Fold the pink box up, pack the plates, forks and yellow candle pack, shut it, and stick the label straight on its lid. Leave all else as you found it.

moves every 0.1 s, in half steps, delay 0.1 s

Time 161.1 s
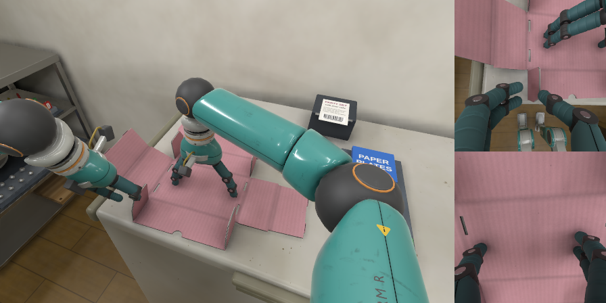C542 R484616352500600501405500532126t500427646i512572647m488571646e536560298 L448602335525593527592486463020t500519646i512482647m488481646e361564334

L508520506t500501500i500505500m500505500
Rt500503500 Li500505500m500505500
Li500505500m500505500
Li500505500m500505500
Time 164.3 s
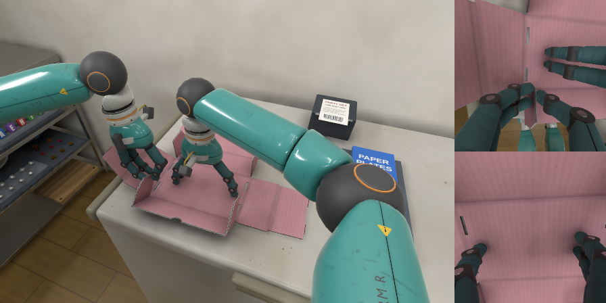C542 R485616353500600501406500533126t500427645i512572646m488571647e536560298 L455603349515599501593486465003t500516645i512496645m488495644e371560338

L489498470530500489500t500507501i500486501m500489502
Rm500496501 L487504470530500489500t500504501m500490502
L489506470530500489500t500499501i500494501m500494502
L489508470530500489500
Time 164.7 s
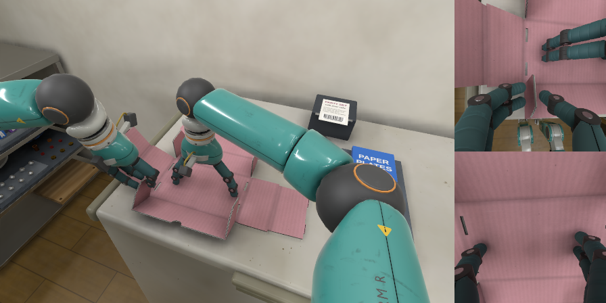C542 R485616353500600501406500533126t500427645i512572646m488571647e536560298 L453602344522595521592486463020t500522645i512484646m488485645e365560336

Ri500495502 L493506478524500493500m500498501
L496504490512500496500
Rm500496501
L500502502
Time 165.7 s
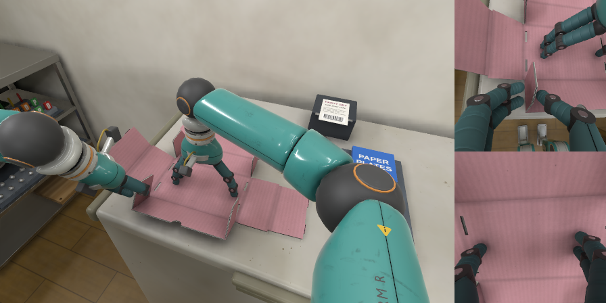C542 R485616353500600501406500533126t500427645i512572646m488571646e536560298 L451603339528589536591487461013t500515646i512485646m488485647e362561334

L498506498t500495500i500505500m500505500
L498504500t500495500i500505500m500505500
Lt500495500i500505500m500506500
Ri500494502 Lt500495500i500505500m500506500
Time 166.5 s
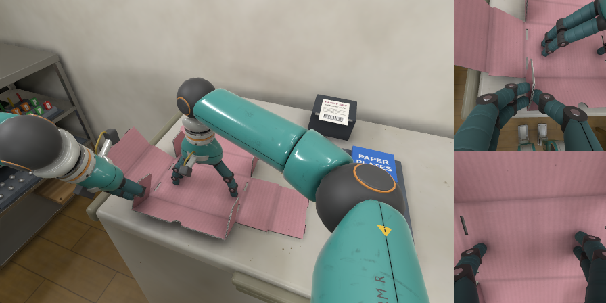C542 R485616353500600501406500533126t500427645i512572646m488571646e536560298 L450604338528589536591488461000t500509646i512493647m488492647e361561334

Rm500497502 L513488532474500509500t500471481
L515486539468500511500m500523488
L515490537466500511500
L515492537466500511500
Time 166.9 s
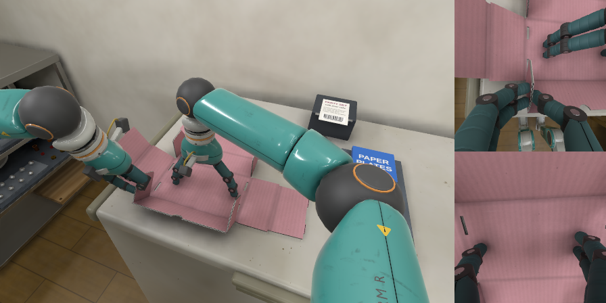C542 R485616353500600501406500533126t500427646i512571646m488571647e536560298 L452602343521596518592487463000t500507645i512493646m488493646e366559337

Ri500494503m500497501 L515496535468500511500
Rt500507502 L515498535468500509500
L515500535468500509500
Ri500494502 L515502535470500509500
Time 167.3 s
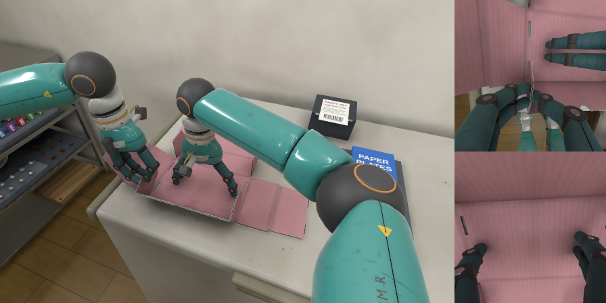C542 R485616353500600501406500533126t500427646i512571647m488571647e536560298 L454602348512599492593486467000t500507645i512493646m488493646e376560339

L515506533470500511500
Rm500497500 L517510535468500511500e556490510
L517514535468500509500e560480510
Ri500494501 L517516537468498509500e570488509
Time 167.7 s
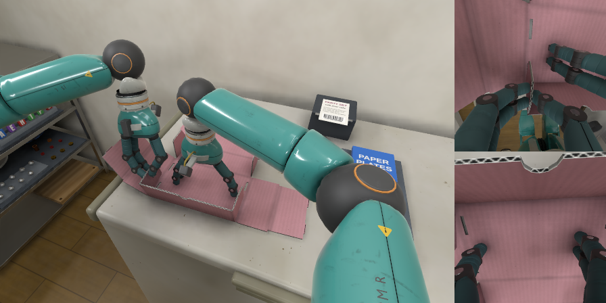C542 R485616353500600501406499533126t500427646i512571647m488571647e536560298 L455603354503595468594487470000t500507645i512493646m488493646e388559342

Rt500506502 L517518535472498509500e572492505
L513512524484498505500e548492502
Rm500499501
hold
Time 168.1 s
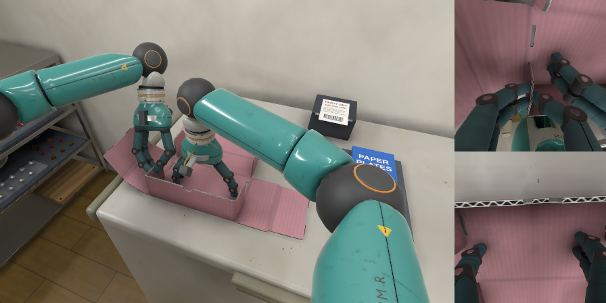C542 R485616353500600501406500533126t500427645i512571646m488570646e536560298 L457605358497587452595488472000t500507645i512494646m488493646e398557342

Rt500507502
Ri500495502 L506504506506500498500
L502498498516500493500e466488501
Rm500500501 L499492486528500489500
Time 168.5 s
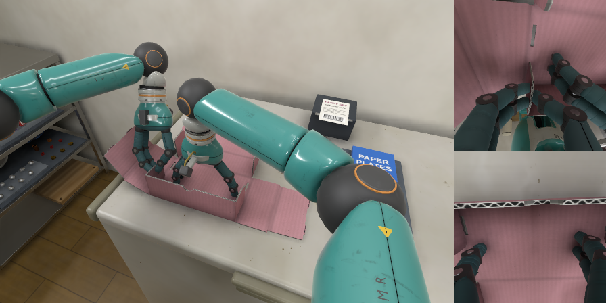C542 R485616353500600501406500533126t500427645i512571646m488570647e536560298 L457605358497588453595488472000t500507645i512493646m488493646e397557342

L497488478536500487500
R500528496i500495502 L495488476537500485500
L495490476537500485500
L493492476537498485500
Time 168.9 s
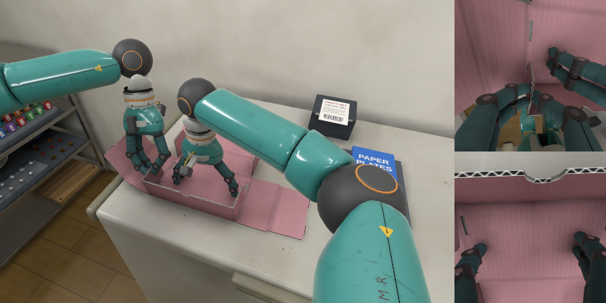C542 R485616353500600501406499533126t500427645i512571647m488571647e536560298 L455602353505597476594487467000t500507645i512494646m488493646e380553341

Rm500500499 L493496476535498485500e439478484
Rt500507503 L493498476533500485500t500478487i500517491m500517492e447482484
L495498478528500489500t500492497i500506498m500506498
Rm500501500 L497498484520500491500t500501500i500499500m500499500
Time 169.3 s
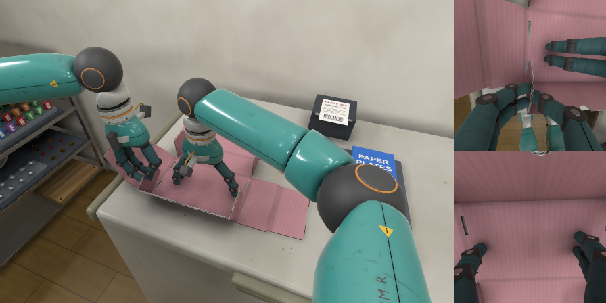C542 R485616353500600501406499533126t500427645i512571647m488571647e536560298 L454602348514599498592487464000t500507645i512494646m488493646e372550338

Ri500496502 L498500492510500494500t500502500i500498500m500498500
L500500496504500496500t500503499i500497499m500497499
L500500498t500503499i500496500m500497499
Rt500506502i500496501 Lt500512500i500488501m500488500
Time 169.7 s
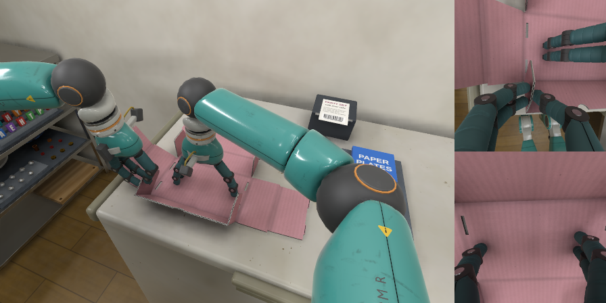C542 R485616353500600501406500533126t500428646i512571647m488571647e536560298 L453601346518598507592486463003t500511645i512491646m488490646e368549337

Lt500512501i500488501
Li500490501
Lt500504500i500495500
L500498504
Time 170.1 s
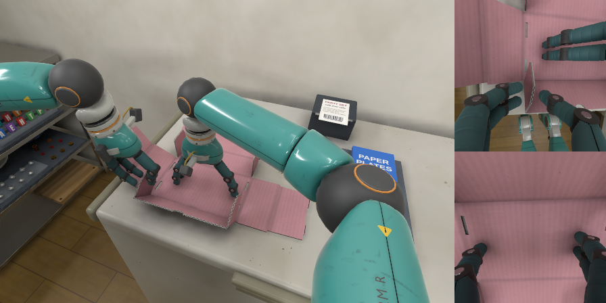C542 R485616353500600501406500533126t500427646i512571647m488571647e536560298 L453601346519598508592486463026t500523646i512479647m488479646e367549337

L498478510
Rt500505502 L499458522498500502500
L508462544496500502500
L522480567494500502500
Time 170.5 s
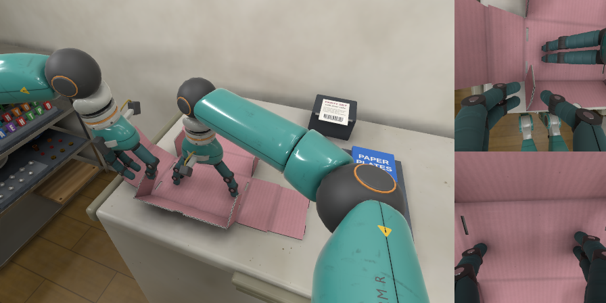C542 R485616353500600501406500533126t500427646i512571647m488571647e536560298 L453596348518598507592486463028t500523645i512478646m488478646e368547337

Ri500497502 L529496583492500504500
L535502591492500504500
L537504595492500502500
Rt500505501i500497501 L535506593494500502500
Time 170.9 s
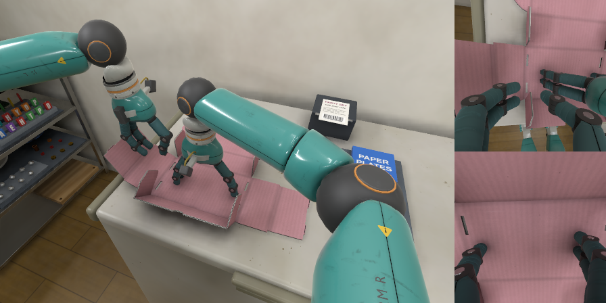C542 R485616353500600501406500533126t500427646i512571647m488571647e536560298 L459594366516599501592486464028t500523645i512478646m488478646e382548341

L533506591494500502500
L533506589494500502500
L529514573496500502500
Rt500505502 L524526555496500502500
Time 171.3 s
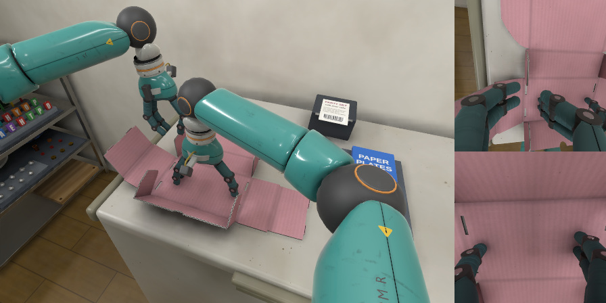C542 R485616353500600501406499533126t500427645i512571647m488571647e536560298 L465594383514599496592485464028t500523645i512478646m488478646e396548342

L515524533
Ri500498501
hold
hold
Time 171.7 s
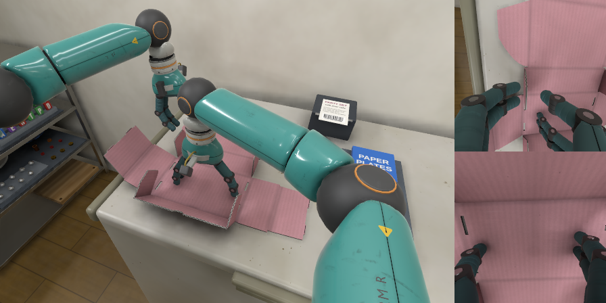C542 R485616353500600501406499533126t500427645i512571647m488571647e536560298 L469598390513599494592485464028t500523645i512478646m488478646e407549342

Rm500501499 L500520502t500498500i500502500m500502500
L502536504t500495500i500505500m500505500
L502546504
L504540504t500495500i500505500m500505500
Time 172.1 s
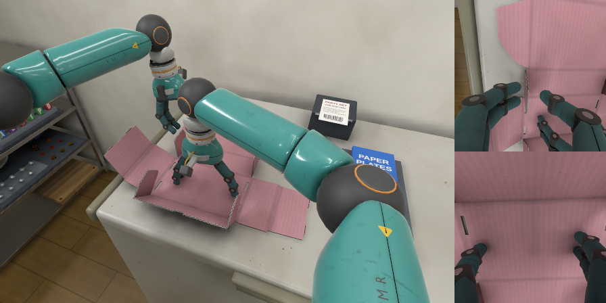C542 R485616353500600501406499533126t500427645i512571647m488571646e536560298 L469601390513599495592486465025t500521645i512480646m488480646e407551342

L502526502t500495500i500505500m500505500
Lt500495500i500505500m500505500
Rm500500501 Lt500495500i500505500m500505500
Ri500498500 Lt500495500i500505500m500505500
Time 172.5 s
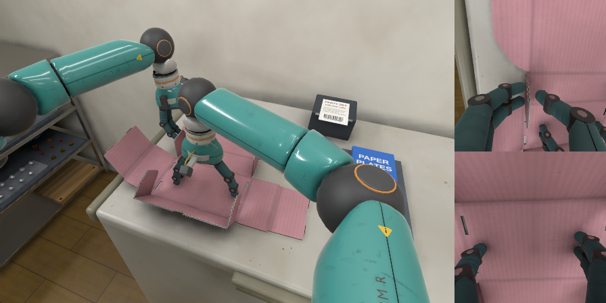C542 R485616353500600501406499533126t500427645i512571647m488572646e536560298 L469606390513599495592486464013t500515645i512485646m488486646e407554342

Lt500495500i500505500m500505500
Rt500506502m500499500 Lt500495500i500505500m500505500
L502502502t500495500i500505500m500505500
Ri500498501 Lt500499500i500501500m500501500
